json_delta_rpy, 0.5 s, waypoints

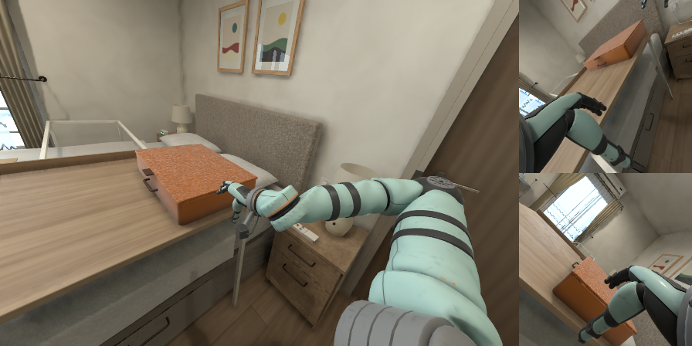R 477 -317 178, 52 -3 -85, 85 -6 52, 80, tips 12 -7 104, 18 85 106, 3 85 106. L 444 200 132, 1 -17 -99, -85 52 -10, 79, tips 13 7 104, 18 -85 105, 3 -85 105. Base. Head -46 17. Camera 162 -67 473, 59 -69 -42, -70 -70 14

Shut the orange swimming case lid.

{"right": {"position": {"x": -1.0, "y": 0.0, "z": 0.7}, "rotation": {"roll": 0.0, "pitch": -0.1, "yaw": 0.0}, "thumb": {"thumb_x": 0.1, "thumb_y": -0.1, "thumb_z": 0.3}, "index": {"index_x": -0.1, "index_y": -0.1, "index_z": 0.0}, "middle": {"middle_x": 0.1, "middle_y": 0.2, "middle_z": 0.0}}, "left": {"position": {"x": -1.0, "y": 0.1, "z": 0.8}, "thumb": {"thumb_x": 0.0, "thumb_y": 0.1, "thumb_z": 0.4}, "index": {"index_x": -0.1, "index_y": 0.1, "index_z": 0.0}, "middle": {"middle_x": 0.1, "middle_y": 0.3, "middle_z": 0.0}}, "base": {"forward": 0.5, "left": 0.0, "turn_left": 0.0}}
